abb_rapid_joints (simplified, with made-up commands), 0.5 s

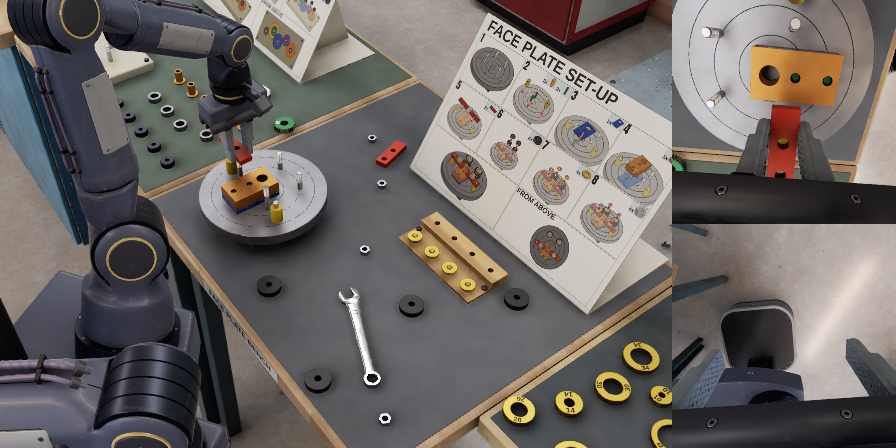R joints -5 8 16 86 -21 94 21, 398 -199 310, 0 0 -100, 0 -100 0, 110. L joints 37 -15 -39 115 -17 58 -103, 82 512 132, 0 0 -100, -55 -84 0, 23. Torso joints 507. Base. Camera 650 -456 1046, -26 66 -70, 93 36 -1
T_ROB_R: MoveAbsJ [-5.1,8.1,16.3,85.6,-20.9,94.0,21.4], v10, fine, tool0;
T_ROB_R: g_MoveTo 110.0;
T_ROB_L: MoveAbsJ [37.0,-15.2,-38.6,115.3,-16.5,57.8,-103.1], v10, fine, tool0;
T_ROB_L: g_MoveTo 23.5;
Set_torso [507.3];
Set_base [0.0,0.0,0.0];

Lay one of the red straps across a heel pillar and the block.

T_ROB_L: MoveAbsJ [36.8,-14.1,-39.5,115.8,-16.0,56.2,-103.5], v20, fine, tool0;
T_ROB_L: g_MoveTo 0.0;
Set_base [0.0,0.1,0.0];
